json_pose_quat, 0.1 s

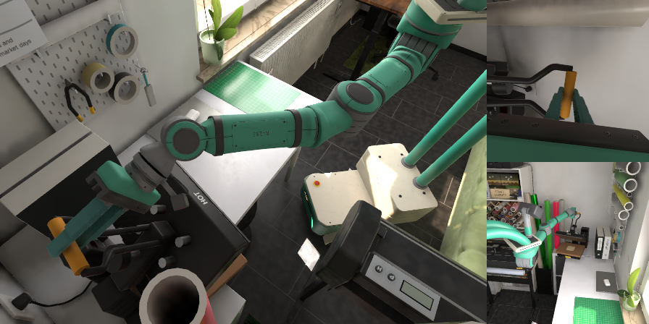R 987 500 492, 79 51 -35, 29 19 94, 23. Camera 735 690 985, -13 -55 -83, -99 15 5
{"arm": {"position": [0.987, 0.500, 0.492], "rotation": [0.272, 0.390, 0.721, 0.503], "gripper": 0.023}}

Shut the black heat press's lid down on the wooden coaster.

{"arm": {"position": [0.967, 0.488, 0.488], "rotation": [0.261, 0.398, 0.733, 0.486], "gripper": 0.000}}
